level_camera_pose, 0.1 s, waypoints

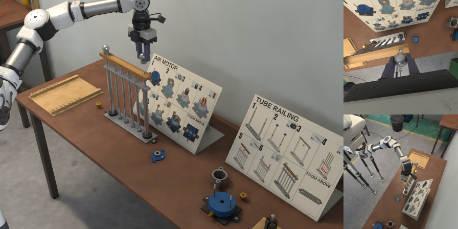R -112 724 1396, 0 100 1, 71 0 -70, 31. Base. Camera 1117, 0 58 81, 100 0 0
R472681599500600501571500430031 B500500500

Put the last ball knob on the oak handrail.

R472686599500600501571500429018 B500499500
